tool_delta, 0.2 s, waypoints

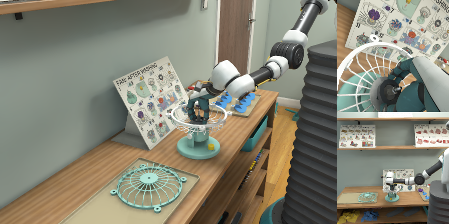R 102 498 1046, 0 100 0, -62 0 78, 44, tips 15 16 124, 24 75 125, 6 75 125, -10 42 56, -22 42 51. Base. Camera 627, -1 41 91, 100 2 0

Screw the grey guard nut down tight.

R499501500500500506485t501521496i499490498m499490497r500500500l501499501 B500500500
